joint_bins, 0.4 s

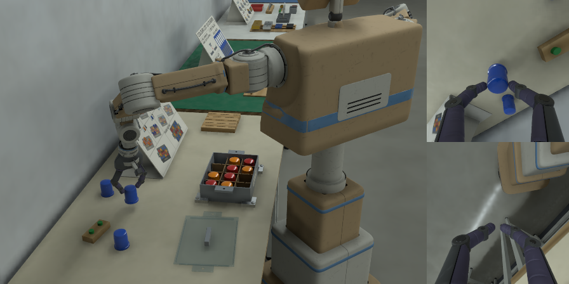R joints 89 54 -122 128 -63 -20 82, 250 -321 96, 0 1 -100, 21 98 1, 8, tips 0 -13 146, 0 12 146. L joints 87 82 -119 94 -47 -6 14, 320 553 87, 21 1 -98, -6 100 0, 38, tips 0 27 146, 0 -27 146. Torso joints 596. Base. Camera -983 955 933, 78 -43 -46, -50 -86 -4

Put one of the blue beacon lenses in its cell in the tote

128 128 128 128 128 128 128 17 128 128 128 128 128 128 126 117 138 186 111 84 185 45 128 128 128 128 128 128 128 128 128 128
